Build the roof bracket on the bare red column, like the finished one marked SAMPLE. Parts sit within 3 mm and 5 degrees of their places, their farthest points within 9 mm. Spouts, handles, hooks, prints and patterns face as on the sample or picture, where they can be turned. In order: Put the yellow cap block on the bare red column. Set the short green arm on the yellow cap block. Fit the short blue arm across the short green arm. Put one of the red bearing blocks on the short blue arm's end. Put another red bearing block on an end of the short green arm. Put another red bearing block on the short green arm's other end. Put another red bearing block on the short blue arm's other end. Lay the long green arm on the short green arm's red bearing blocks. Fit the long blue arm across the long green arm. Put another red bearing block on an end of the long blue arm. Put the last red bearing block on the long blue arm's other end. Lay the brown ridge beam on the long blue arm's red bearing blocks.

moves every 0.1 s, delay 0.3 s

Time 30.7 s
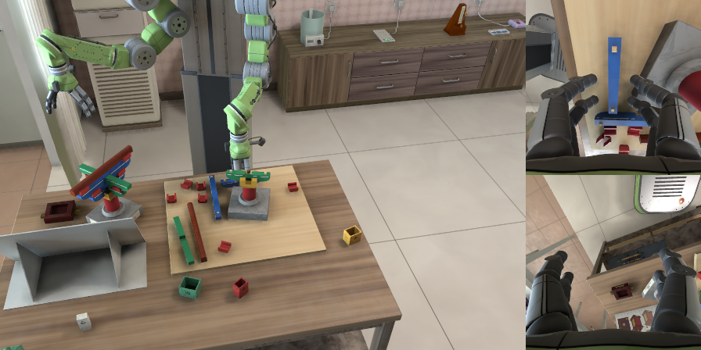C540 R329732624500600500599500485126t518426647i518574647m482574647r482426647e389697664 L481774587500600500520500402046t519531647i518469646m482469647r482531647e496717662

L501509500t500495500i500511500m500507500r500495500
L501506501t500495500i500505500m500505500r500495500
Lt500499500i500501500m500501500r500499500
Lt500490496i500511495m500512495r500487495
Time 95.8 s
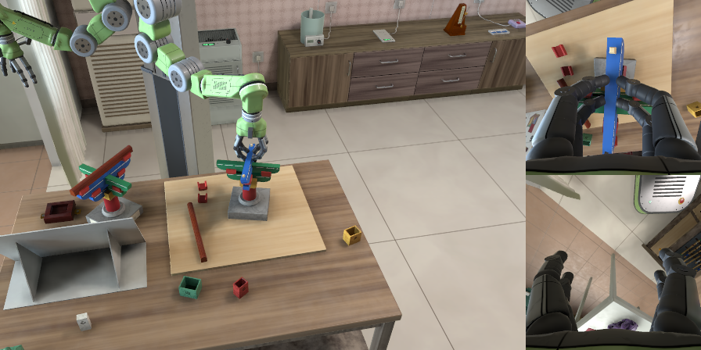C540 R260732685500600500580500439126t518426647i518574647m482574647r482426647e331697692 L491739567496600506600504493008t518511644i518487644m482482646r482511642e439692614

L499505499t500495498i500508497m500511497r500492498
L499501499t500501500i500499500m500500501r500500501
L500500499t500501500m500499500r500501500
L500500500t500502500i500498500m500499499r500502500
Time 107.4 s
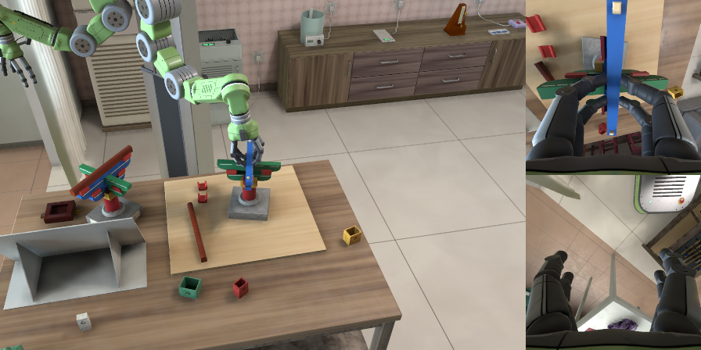C540 R260732685500600500580500439126t518426647i518574647m482574647r482426647e331697692 L490737558513599497599487500013t518515646i518486646m482486646r482514646e435699615

L501499501500500506500
L502498501500500506500
L502498501500500506500
L501499501500500506500
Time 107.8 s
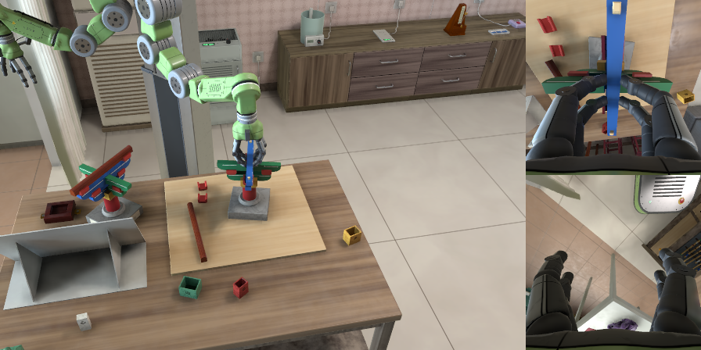C540 R260732685500600500580500439126t518426647i518574647m482574647r482426647e331697692 L491737558502600497600498500013t518515646i518486646m482486646r482514646e438696613

L501500501500500504500t500483492i501525487m501526486r501475488
L501499500500500502500
hold
hold
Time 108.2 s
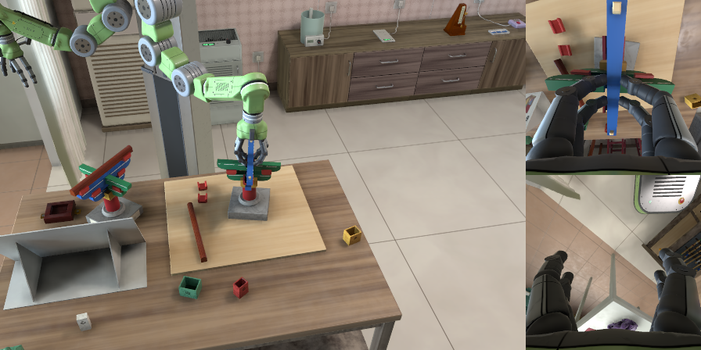C540 R260732685500600500580500439126t518426647i518574647m482574647r482426647e331697692 L491736558493600498600507500013t518515646i518486646m482486646r482514646e442694611

Re500501500 L499494501e499493501
L499488501
L499487501500500498500
L499490501501500496500
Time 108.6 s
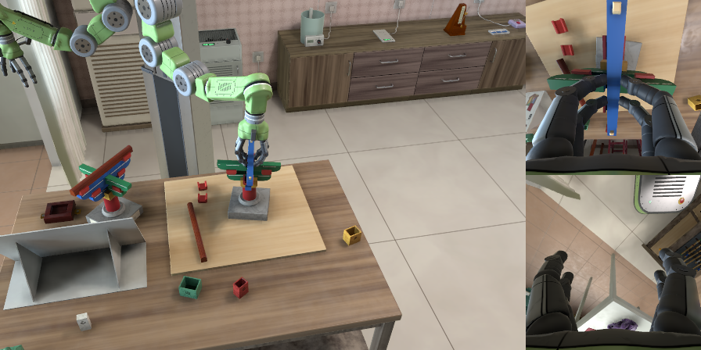C540 R260732685500600500580500439126t518426647i518574647m482574647r482426647e331697692 L491736558491600498600509500013t518515646i518486646m482486646r482514646e443693611

L499492501
L499496501501500499500
L500498501
Li501525487m501527486r501475488
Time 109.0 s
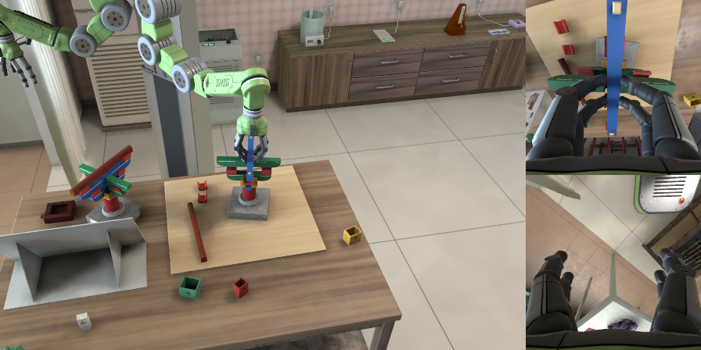C540 R260732685500600500580500439126t518426647i518574647m482574647r482426647e331697692 L491732558495600498600506500013t518515646i518486646m482486646r482514646e442690611

hold
hold
L510499501500501500500
L522499501
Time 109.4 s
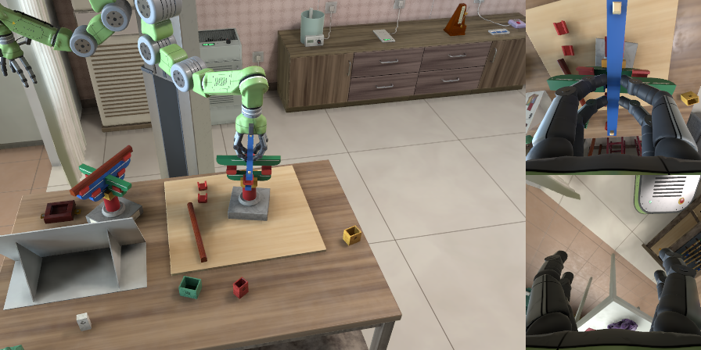C540 R260732685500600500580500439126t518426647i518574647m482574647r482426647e331697692 L491731558495600499600505501013t518515646i518486646m482486646r482514646e441689611

L532499501499502499500i501525487m501526486r501475488
L539499502499502499500
L542498502499502500500
L542498502500502500500i501525487m501526486r501475488
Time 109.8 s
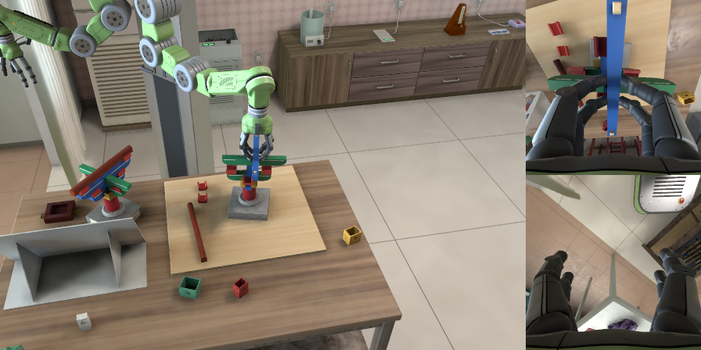C540 R260732685500600500580500439126t518426647i518574647m482574647r482426647e331697692 L495731558495600499600505500013t518515646i518486646m482486646r482514646e444688609

L542498502500502499500i501525487m501527486r501475488
L541498502499502499500i501525487m501527486r501475488
L541498502499502499500i501525487m501526486r501475488
L541499502499502498500i501525487m501526486r501475488
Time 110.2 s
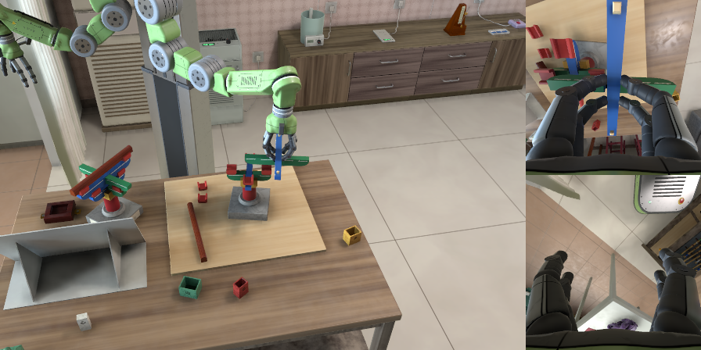C540 R260732685500600500580500439126t518426647i518574647m482574647r482426647e331697692 L516731558495600499600505496013t518515646i518486646m482486646r482514646e457685604

L537506502499502498500i501525487m501526486r501475488e526487495
L531516502499502499500i501525487m501526486r501475488e522491496
L517527502i501525487m501526486r501475488e512503498
L504536501i501525487m501526486r501475488
